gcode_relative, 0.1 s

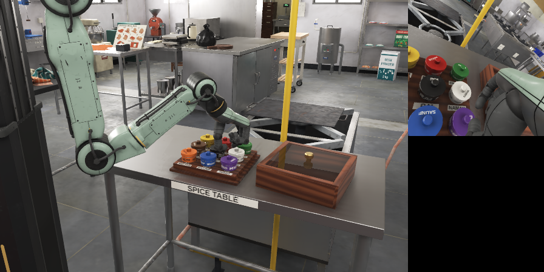R 492 163 100, 1 0 -100, 87 49 1, 11, tips 22 34 128, 24 75 130, 8 52 86, -13 49 77. Base. Camera 331 -898 558, 7 93 -36, 100 -7 0

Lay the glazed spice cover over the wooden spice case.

G91 G1 X0.0 Y0.0 Z1.2 A0.0 B0.0 C0.0 S18.1
